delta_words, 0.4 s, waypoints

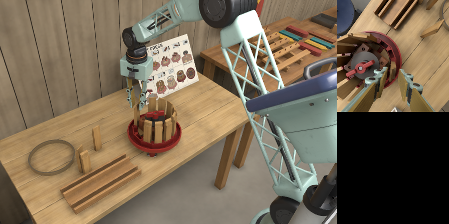R -93 893 1110, 0 100 0, -94 -1 33, 32. Base. Camera 1096, 4 64 76, 100 -6 0

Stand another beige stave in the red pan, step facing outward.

R left 32 up 43 near 20 cw 4
